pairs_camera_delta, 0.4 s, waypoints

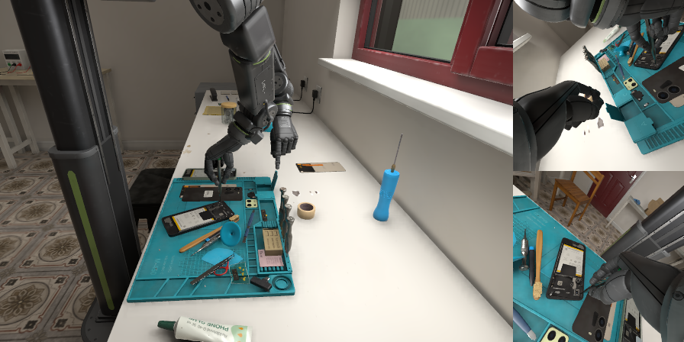R -92 23 727, 0 91 41, -100 2 -5, 3, tips 13 32 104, 20 47 106, 5 48 105, -8 34 52, -18 34 47. L 58 -36 815, -8 89 45, -19 -46 87, 0, tips 28 -65 79, 24 -89 104, 5 -33 54, -8 -32 49, -18 -31 46. Base. Camera 1180, 2 -89 -45

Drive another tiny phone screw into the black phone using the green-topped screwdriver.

R: position x=-1 y=-1 z=+0 grip=-3 thumb thumb_x=+0 thumb_y=+4 thumb_z=-1 index index_x=+0 index_y=-2 index_z=+0 middle middle_x=+0 middle_y=-1 middle_z=+0 ring ring_x=+0 ring_y=+0 ring_z=+0 little little_x=+0 little_y=+0 little_z=+0 | L: position x=+0 y=+0 z=+0 thumb thumb_x=+0 thumb_y=+0 thumb_z=+0 index index_x=+0 index_y=-3 index_z=-2 middle middle_x=+0 middle_y=+0 middle_z=+0 ring ring_x=+0 ring_y=+0 ring_z=+0 little little_x=+0 little_y=+0 little_z=+0 | base forward=+0 left=+0 turn_left=+0.0
